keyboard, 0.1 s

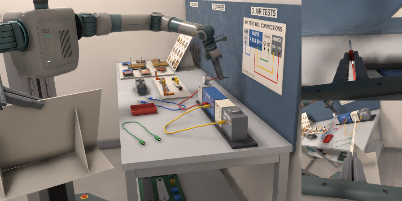R -349 287 916, 61 49 62, 39 50 -77, 3. L 354 458 1752, 31 95 7, 23 0 -97, 15. Base. Camera 1450, -2 31 95, 100 6 0

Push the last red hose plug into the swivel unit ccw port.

R> x3 L> a16 r17 s6 e1 l1 x15
